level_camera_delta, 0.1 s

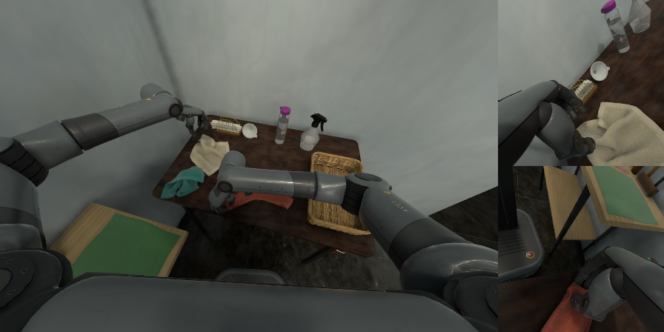R -84 624 276, 23 96 13, -83 27 -48, 16, tips 18 34 121, 25 65 123, 6 69 123, -14 67 121. L -216 479 562, 1 100 -1, -57 0 -82, 41, tips 17 -18 124, 26 -76 125, 6 -76 125, -15 -76 121. Base. Head 3 53. Camera 1357, 0 80 61, 100 0 0

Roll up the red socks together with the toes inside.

R502500502502500497494t500502500i500497499m500497500r500497500 L500500500500500500501t500500500i500501500m500500500r500500500
